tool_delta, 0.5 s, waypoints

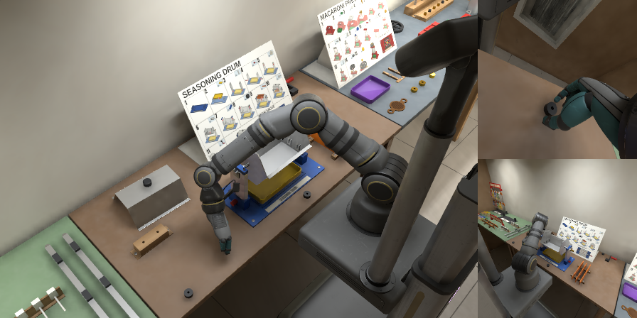R -49 1095 716, 0 100 0, 27 0 -96, 21, tips 13 16 104, 13 63 105, 5 37 62. Base. Camera 1116, -1 72 69, 100 1 0

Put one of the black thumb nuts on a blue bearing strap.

R500500504500500500497t500503500i500498500m500500500 B500500500
